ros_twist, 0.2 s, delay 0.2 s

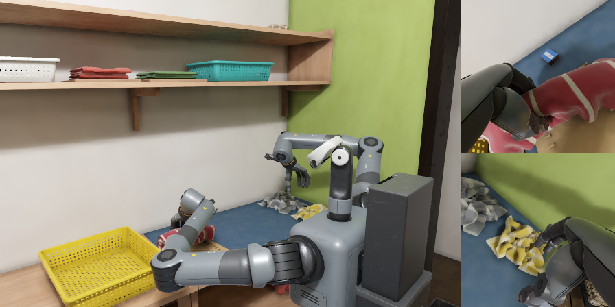R 471 -370 204, 0 -6 -100, -4 -100 6, 70, tips 17 4 123, 27 90 124, 6 90 125, -16 90 121. L 648 120 67, 0 -8 -100, -100 6 -1, 15, tips 17 -32 123, 25 -64 124, 6 -63 124, -14 -64 120. Base. Camera -389 834 663, 72 -67 -20, -69 -73 -2

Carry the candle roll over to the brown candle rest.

right_twist: {linear: {x: 0.000, y: 0.000, z: 0.000}, angular: {x: 0.00, y: 0.00, z: 0.00}}
right_gripper: {position: 0.069}
right_thumb: {thumb_x: 0.000, thumb_y: 0.000, thumb_z: 0.000}
right_index: {index_x: 0.000, index_y: 0.000, index_z: 0.000}
right_middle: {middle_x: 0.000, middle_y: 0.000, middle_z: 0.000}
right_ring: {ring_x: 0.000, ring_y: 0.000, ring_z: 0.000}
left_twist: {linear: {x: 0.000, y: 0.000, z: 0.000}, angular: {x: 0.00, y: 0.00, z: 0.00}}
left_gripper: {position: 0.001}
left_thumb: {thumb_x: 0.000, thumb_y: 0.000, thumb_z: 0.000}
left_index: {index_x: 0.000, index_y: 0.000, index_z: 0.000}
left_middle: {middle_x: 0.000, middle_y: 0.000, middle_z: 0.000}
left_ring: {ring_x: 0.000, ring_y: 0.000, ring_z: 0.000}
cmd_vel: {linear: {x: 0.000, y: 0.000}, angular: {z: 0.00}}
